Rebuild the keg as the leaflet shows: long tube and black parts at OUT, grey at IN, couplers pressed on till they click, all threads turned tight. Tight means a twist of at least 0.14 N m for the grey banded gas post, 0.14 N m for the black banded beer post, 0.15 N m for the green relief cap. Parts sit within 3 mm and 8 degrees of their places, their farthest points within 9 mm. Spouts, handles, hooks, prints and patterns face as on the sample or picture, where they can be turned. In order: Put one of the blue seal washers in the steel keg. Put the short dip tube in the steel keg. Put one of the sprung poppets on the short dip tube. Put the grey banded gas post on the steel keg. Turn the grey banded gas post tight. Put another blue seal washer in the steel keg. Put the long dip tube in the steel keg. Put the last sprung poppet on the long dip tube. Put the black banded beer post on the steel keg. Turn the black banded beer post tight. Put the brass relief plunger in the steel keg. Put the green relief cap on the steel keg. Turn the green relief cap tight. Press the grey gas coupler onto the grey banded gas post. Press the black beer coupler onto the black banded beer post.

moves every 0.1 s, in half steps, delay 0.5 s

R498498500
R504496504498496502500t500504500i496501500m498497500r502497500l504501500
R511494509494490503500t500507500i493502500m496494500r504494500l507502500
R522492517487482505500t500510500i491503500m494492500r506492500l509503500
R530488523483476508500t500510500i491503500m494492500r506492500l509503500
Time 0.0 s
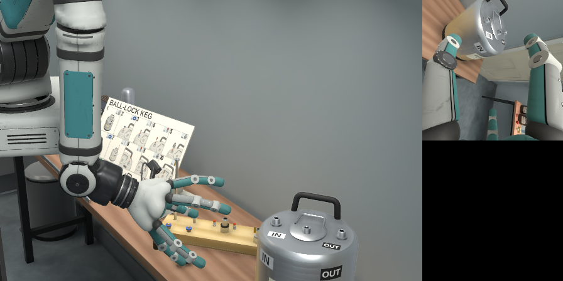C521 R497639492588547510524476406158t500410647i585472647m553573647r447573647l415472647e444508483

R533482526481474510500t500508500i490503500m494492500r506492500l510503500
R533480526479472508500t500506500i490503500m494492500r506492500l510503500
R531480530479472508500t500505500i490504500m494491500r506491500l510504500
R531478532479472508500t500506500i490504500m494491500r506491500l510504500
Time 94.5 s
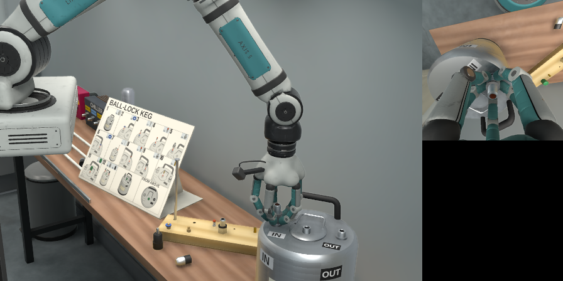C521 R538652525500600500566500575019t500483645i516493645m510514645r490514646l484494645e471512530

R500496500500604500500t500519487i474512480l525510482
R500496500500604500500
R500496498500604500500
R500496498500604500500
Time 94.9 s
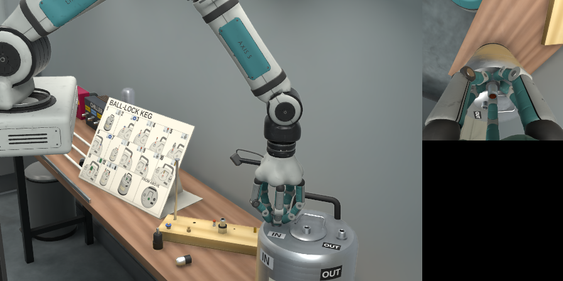C521 R538652526500600500600500506019t500483645i516493645m510514645r490514646l484494645e471512530

R500496498500604498500
R500496498500604498500
R500496498500602500500
R498496498500602500500
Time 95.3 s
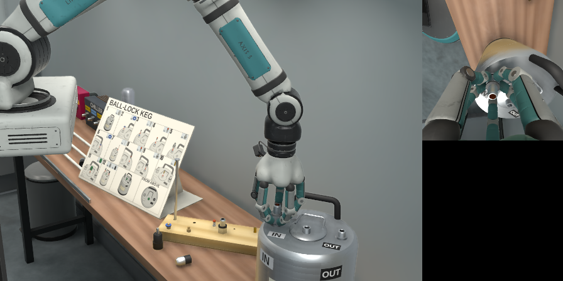C521 R538652526499600500574500433019t500483645i516494645m510514645r490514646l484494645e471512530

R498496498500604500500
R498496498500604500500t500519488i474513480m484476481r516474479
R498496498500604500500
R498496498500604498500
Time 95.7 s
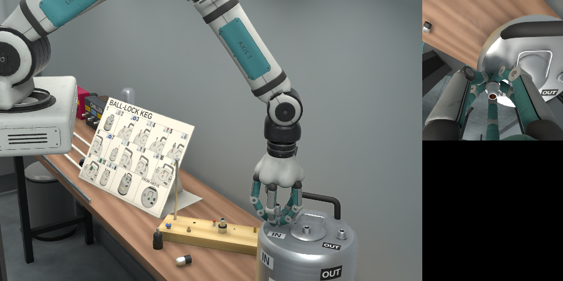C521 R538652526499600500504500400019t500483645i516494645m510514645r490514646l484494645e471512530

R498496498500604498500
R498496498500596500500t500515491i480510486m488481486r512479485l519508487
R498494498500558500500t500505497i493504496m496493496r504492496l507503496
Rt500499500i501500500m500500501r500501500l500500501
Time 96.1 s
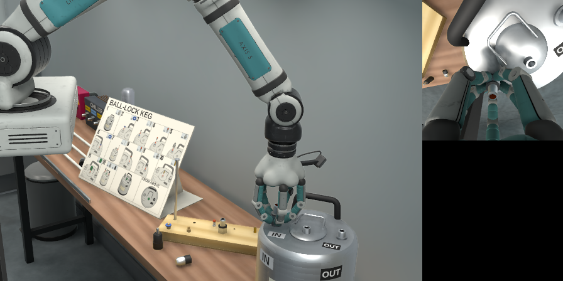C521 R538652526499600500431500428019t500483645i516494645m510514645r490514646l484494645e471512530

Rm500501500l499500500
Rm500500499r500500499
Rt500500499i500500499m500500499r500500499l500500499
Rt500498499i502499499m502502499r499501499l498499499
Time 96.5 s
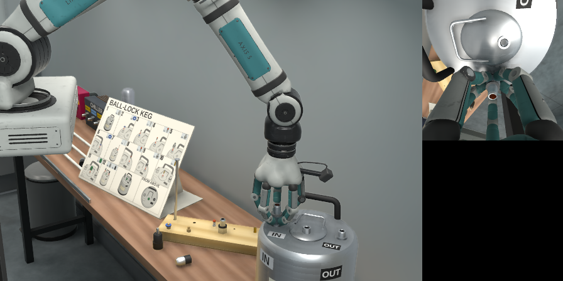C521 R538652526500600500401500484020t500483645i517494645m510515645r489515646l483494645e471512530

Rt500494500i506498500m504504500r496505500l495499500
Rt500494501i506499501m504504500l494498500
R498500500500492500500m503503501l496499501
R498500500500456500500t500498501
R498498500500418500500l499500501
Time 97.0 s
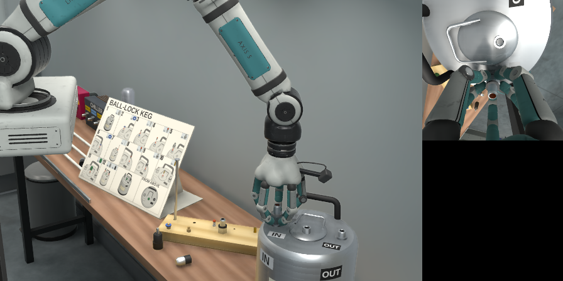C521 R538652525500600500401500485025t500480645i519493645m512517646r488517646l481493646e471512530

R498498500500400500500t500499501
R498498500500396500500
R498498498500398500500
R498498498500398500500
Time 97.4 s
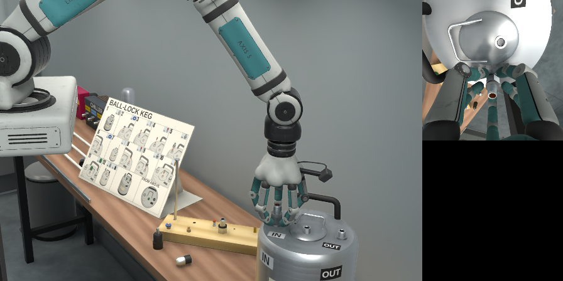C521 R538652525500600500405500470036t500475646i524492646m515521646r485521646l476492646e471512530

R498498500500396500500
R498498500500396500500
R498498500500398500500
R496498498500398500500
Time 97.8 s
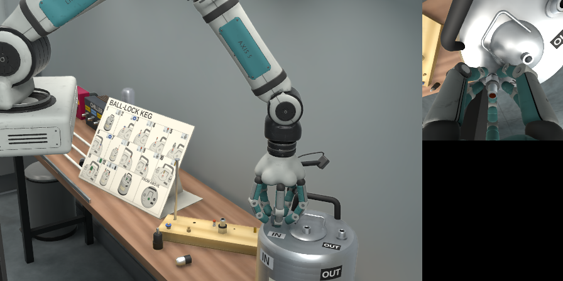C521 R538652526500600500453500412037t500474647i524492646m515521646r484522646l475492647e471512530

R498498498500396500500t500501500m499500500r501499500l501500500
R498498500500396500500t500505498i495502498m496495498r504495498l506502498
R498498500500398500500t500501500i501500500m500501500r500499500l501500500
R498498500500398500500i500500501m500500501r500500501
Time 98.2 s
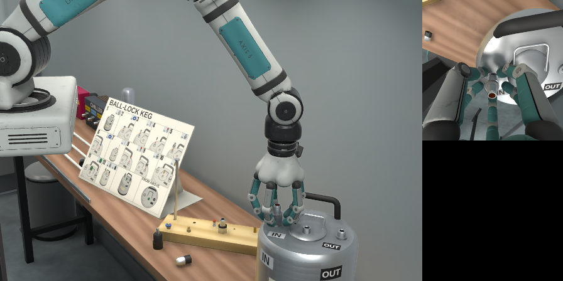C521 R538652526500600500539500408037t500474647i524492646m515521646r484522646l475492647e471512530

R498498498500398502500r499501501
R498498498500396502500
R498498500500396500500
R498498500500398500500
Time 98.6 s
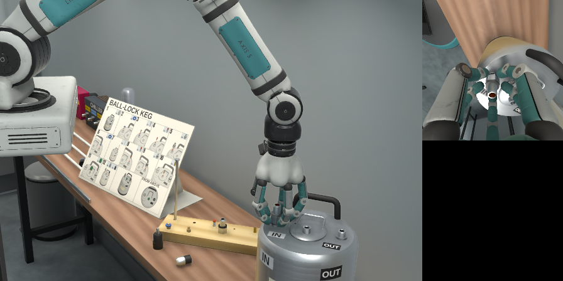C521 R538652526500600500593500464032t500476646i523493645m514519646r486519646l478493646e471512530

R498498500500398500500
R498498498500396500500
R498498498500396500500
R498498500500398500500
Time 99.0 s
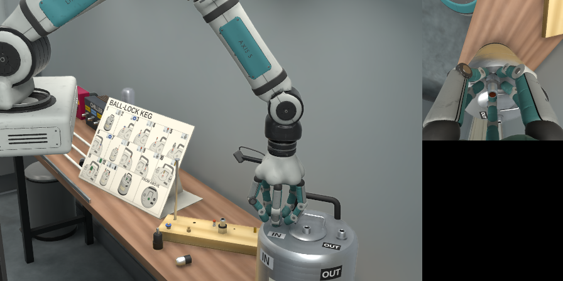C521 R538652526500600499595500532034t500475647i524493647m514520647r485520647l476492646e471512530

R498498500500398500500
R498498500500396500500
R498498498500396500500
R498498498500398500500
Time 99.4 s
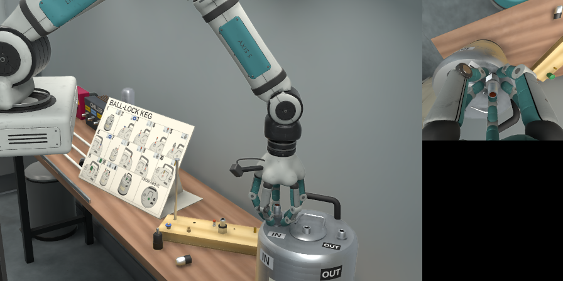C521 R538652525500600499544500590034t500475647i524493647m514520647r485520647l476492646e471512530

R498498500500400500500t500501500i499500500m499499500
R498498500500428500500t500504500i496501500m497496500r503497500l504501500
R498498500500468500500t500505500i495501500m497495500r503496500l504502500
Rt500505500i495502500m497495500r503496500l505502500
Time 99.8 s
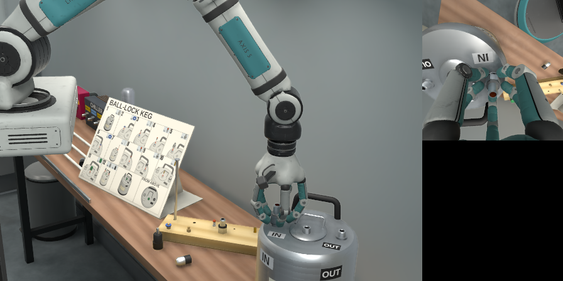C521 R538652525500600500457500590034t500475647i524493647m514520647r485520647l476492646e471512530

Rt500505500i495502500m497496500r503495500l505502500
R498498498500532500500t500501499i498501499m498497498r501498499l502501499
R498500498500576500500t500507496i489504494m492489493r506491494l510503494
R498500500500598500500t500513492i482506488m488483487r511485488l517505489
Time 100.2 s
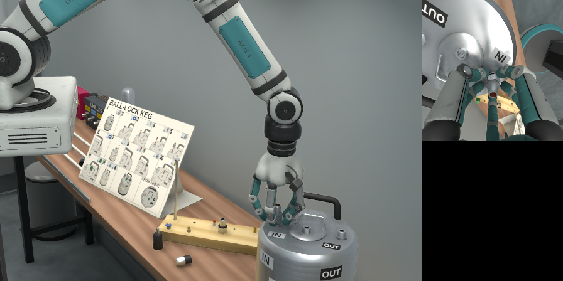C521 R538652526500600500423500564028t500478647i521493647m512517647r487518647l479493647e471512530

R498498500500602498500t500516491i479507486m485480485r513482486l521506487
R498496498500604498500t500520488i473510481m482476480r516478482l526508482
R498496498500604500500t500520487i473510480m481475479r517477481l527508481
R498496498500604500500t500520487l527507481
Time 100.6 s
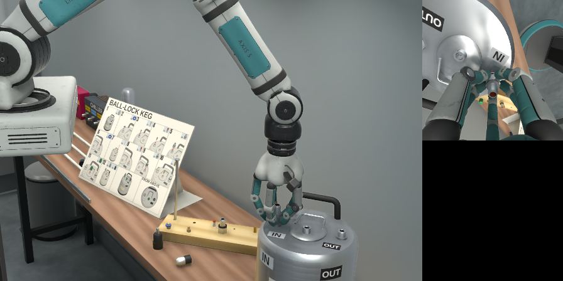C521 R538652526500600500452500588021t500482646i517494646m511515647r489515646l483495646e471512530

R498496500500604500500i473510480m481476478
R498496500500604500500l527506481
R498496498500604500500
R498496498500602498500
